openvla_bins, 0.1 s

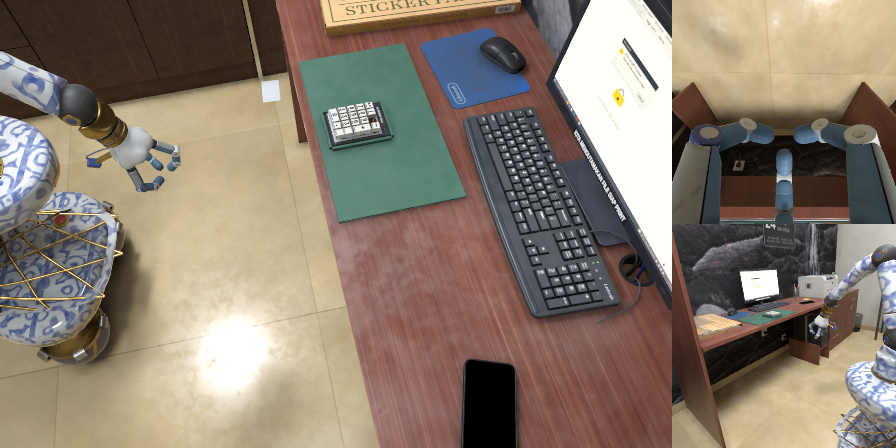R -368 -110 1239, 40 41 82, 26 -91 33, 24, tips 0 -20 133, 18 10 133, -17 10 133. Base. Camera 1672, -4 -52 -85

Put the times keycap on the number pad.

128 132 134 128 128 128 43 128 128 128 128 128 128 128 128 128 128 128 128
